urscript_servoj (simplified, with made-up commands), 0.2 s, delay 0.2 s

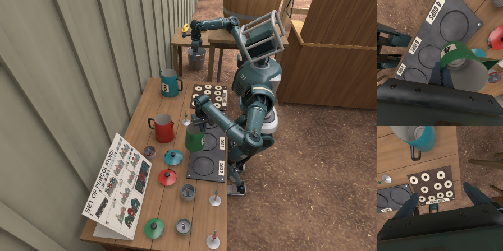R joints 135 57 -117 101 -65 97 -140, 426 -304 298, 0 0 -100, 0 -100 0, 110. L joints 120 81 -106 125 -73 100 -21, 319 330 207, -8 -5 -100, 91 41 -9, 4. Torso joints 370. Base. Camera 299 1164 1103, 8 -69 -72, -99 -12 0
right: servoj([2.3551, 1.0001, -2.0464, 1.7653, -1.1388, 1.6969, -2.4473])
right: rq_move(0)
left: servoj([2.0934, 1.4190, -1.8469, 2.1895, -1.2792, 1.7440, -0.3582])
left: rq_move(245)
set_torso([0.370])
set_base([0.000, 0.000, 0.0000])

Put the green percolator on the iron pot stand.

right: servoj([2.3548, 1.0007, -2.0469, 1.7656, -1.1401, 1.6966, -2.4477])
left: servoj([2.0356, 1.7230, -1.8603, 2.2759, -1.4244, 1.7668, -0.2968])
left: rq_move(255)
